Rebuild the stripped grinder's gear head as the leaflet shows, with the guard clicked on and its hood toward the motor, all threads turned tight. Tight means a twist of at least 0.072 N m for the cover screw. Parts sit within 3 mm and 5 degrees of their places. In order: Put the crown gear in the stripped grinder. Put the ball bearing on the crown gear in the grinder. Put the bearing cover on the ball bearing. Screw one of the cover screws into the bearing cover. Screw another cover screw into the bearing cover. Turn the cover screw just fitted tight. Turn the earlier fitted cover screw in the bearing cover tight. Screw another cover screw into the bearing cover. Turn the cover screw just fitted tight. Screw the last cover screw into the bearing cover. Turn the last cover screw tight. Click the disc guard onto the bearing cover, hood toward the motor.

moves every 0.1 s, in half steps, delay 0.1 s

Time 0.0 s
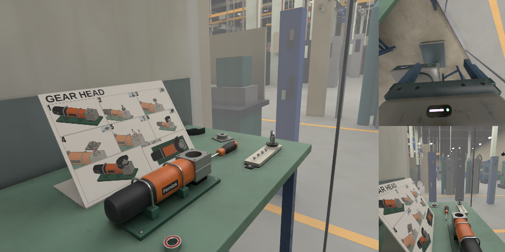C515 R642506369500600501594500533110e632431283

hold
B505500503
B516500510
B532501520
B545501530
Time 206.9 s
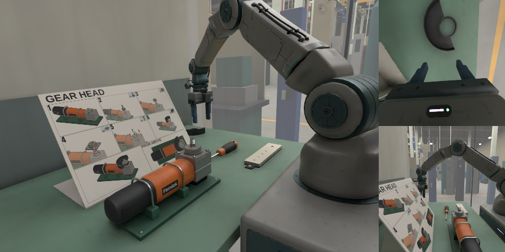C515 R508561502500600500573500568072e536468426

R459522575500492500500
R466522557503494501500
R481520530503496501500
R492518512
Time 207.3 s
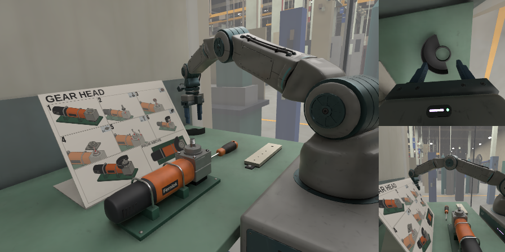C515 R500566518501600499569500573072e533490438

hold
R498502501
hold
hold
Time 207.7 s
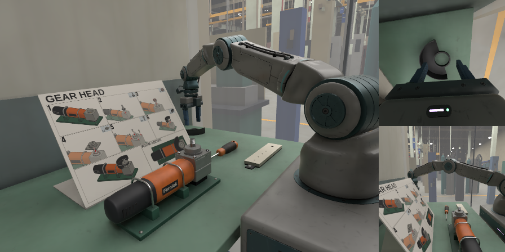C515 R499568519500600500568500573072e532493439

R500500500
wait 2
R500508500500498500500
R502518499500498500494
R502530499
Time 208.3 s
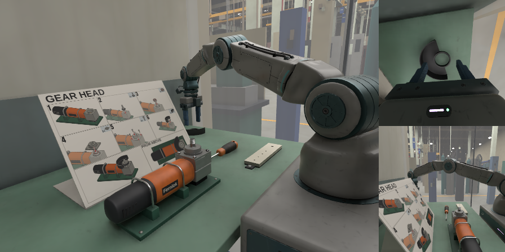C515 R499569519500600500568500574072e532493439

R502534499
R501532497
R502526499
R502516499
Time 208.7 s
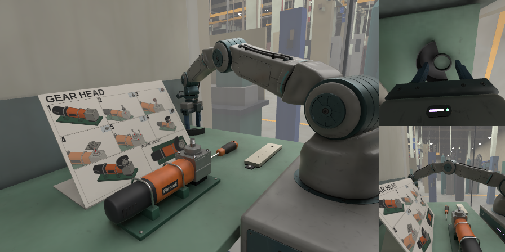C515 R499575519500600500567500574066e532495440

R500510500
R500504500
hold
R500500500500500500460
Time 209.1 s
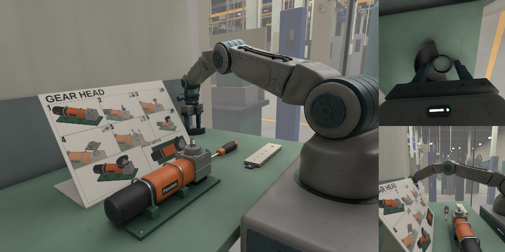C515 R499578519500600500567500574066e532496440

R500500500500500500460
R500500500500500500460
R500500500500500500490
R500500500500500500490
R500500500500500500490
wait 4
R500486500
R501470497
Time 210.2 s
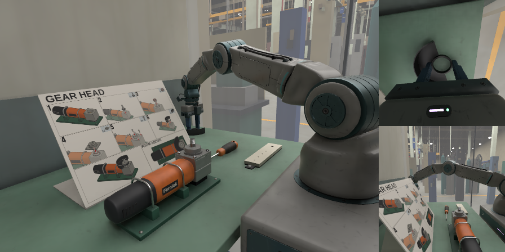C515 R499578519500600500567500574052e532497440

R508448488501502502500
R519434474
R536438449500504500500
R551454423
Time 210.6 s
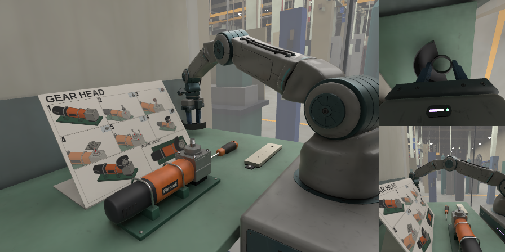C515 R501569517499600501568500573052e533487437

R556466405497504499500
R554472401
R549478399498504501500
R546480396
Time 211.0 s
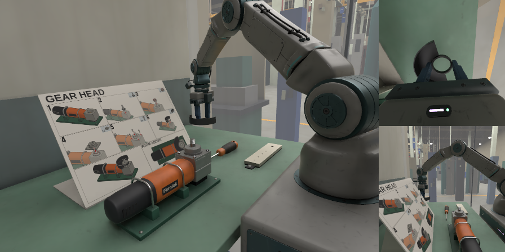C515 R512561499500600500570500571052e539464424

R540478393499504498500
R532478391
R524478391497504499500
R519478391
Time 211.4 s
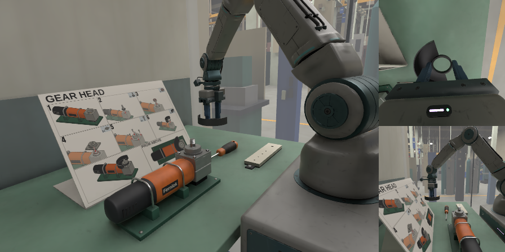C515 R520557477500600501572499570052e545448408

R512480390500504500500
R503480389
R494478389497504499500
R486478390
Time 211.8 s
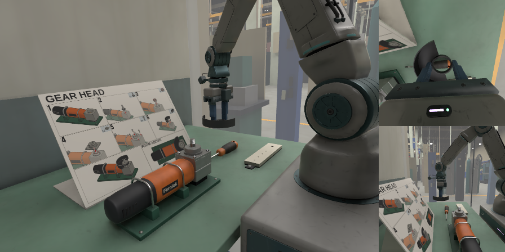C515 R523553454500600501574499568052e551438391

R478480392497504499500
R472480394
R464478395500502500500
R459478398500504500500
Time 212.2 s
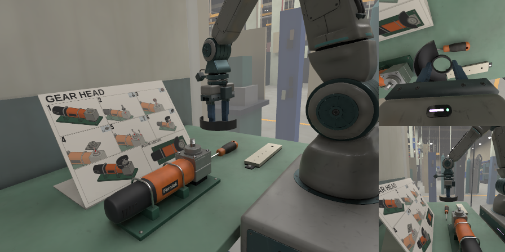C515 R519549431500600500575500566052e557432376

R453480400
R448480403498504501500
R441480408
R441482412498502501500
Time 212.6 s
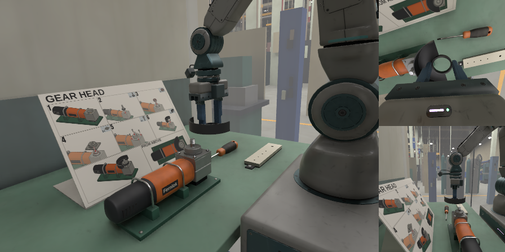C515 R510544409500600501577499564052e563430366

R445490426498502501500
R454498442498502501500
R472508467500502500500
R490516487
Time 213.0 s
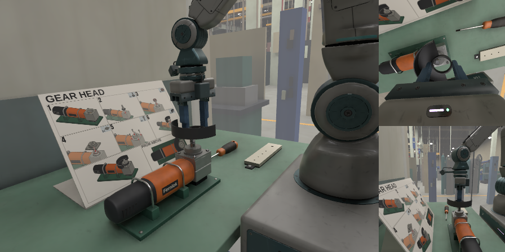C515 R499542393500600500578500563052e562430364

R499512498
R501504502498500501500
hold
hold
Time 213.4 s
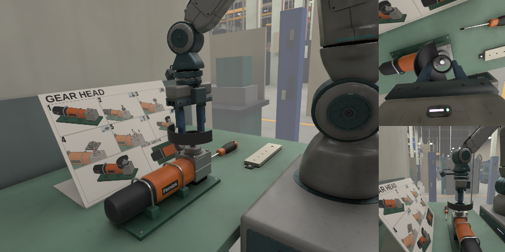C515 R497544392500600500578500562052e560430365

hold
R499510503500502500500
R499520503
R499528503500504500500
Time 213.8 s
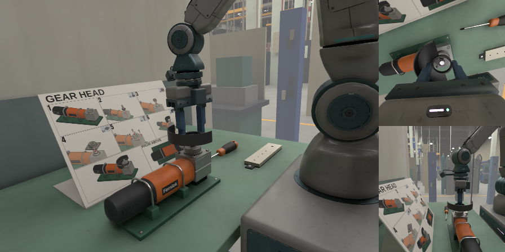C515 R497546392500600500579500562052e559430365

R501530502
R501528502500502500500
R500522500
R500518500
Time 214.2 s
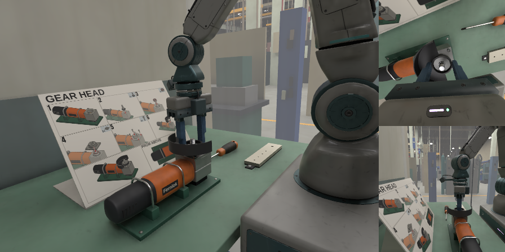C515 R497552393500600500580500560052e555431368

R502518499
R500518500
R500524500
R500524500
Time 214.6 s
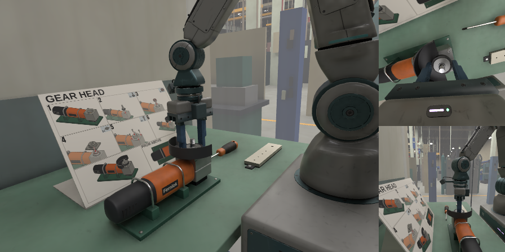C515 R497554392500600500580500560052e553432369

R500520500
R500514500
R500506500
R500502500501506497500
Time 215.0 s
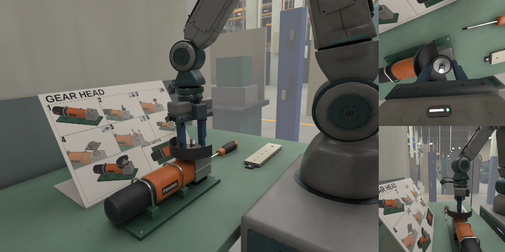C515 R497554392499600500580501560052e553432369

R500498500501508497500
R500494500500504500500
R500492500500500500500
R500490500500498500500
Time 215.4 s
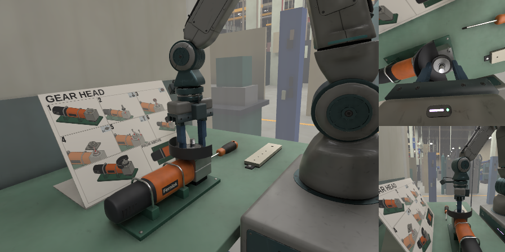C515 R497554392500600500581500559052e553432368

hold
hold
R500496500
R500500500500498500514
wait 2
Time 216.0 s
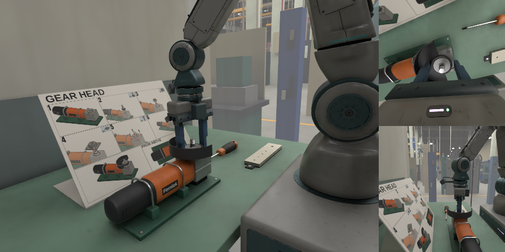C515 R497554392500600500580500559066e553432369

hold
R502500499
R500488500
R500470500500500500507
R500442500
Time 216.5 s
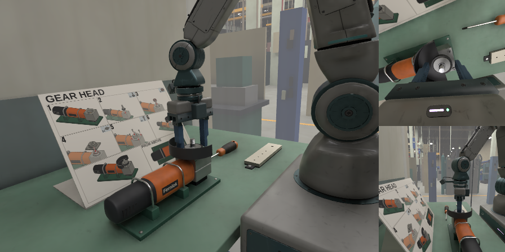C515 R497553392500600500580500560066e554432368

R500418500500500500520
R500400500
R500396500500500500513
R500408500
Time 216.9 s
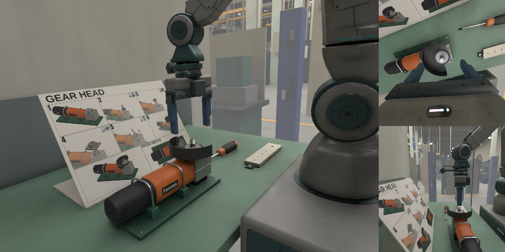C515 R497537392499600500580500560093e564430363

R498426501499500498504
R499448503
R501468502
R500486500
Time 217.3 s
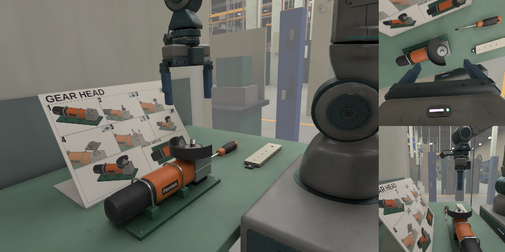C515 R497521392500600500580500560110e571429359

hold
hold
hold
hold
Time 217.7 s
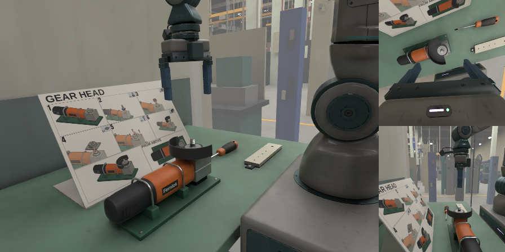C515 R497519392500600500580500560110e572429358

hold
hold
hold
hold
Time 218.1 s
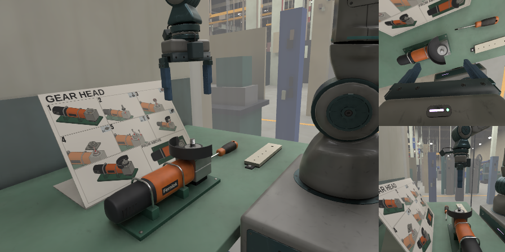C515 R497519392500600500580500560110e572429358

hold
hold
hold
hold
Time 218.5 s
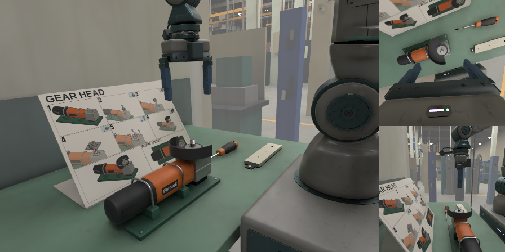C515 R497519392500600500580500560110e572429358

done
